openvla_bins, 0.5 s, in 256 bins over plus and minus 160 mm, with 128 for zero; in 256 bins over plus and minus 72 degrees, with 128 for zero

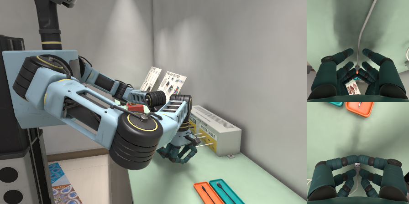R 99 221 728, 3 97 25, -85 16 -50, 0, tips 19 -7 108, 19 7 109, -19 10 110, -19 -11 110. L 64 201 784, 25 96 -13, 85 -16 50, 19, tips 19 18 131, 19 -18 131, -19 -18 131, -19 18 131. Base. Camera 430, -3 -97 -25

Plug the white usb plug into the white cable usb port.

128 128 128 128 128 128 0 128 128 128 128 128 128 128 128 128 128 128 128 131 130 124 128 128 128 43 128 128 128 128 128 128 128 128 128 128 128 128 128 128 128
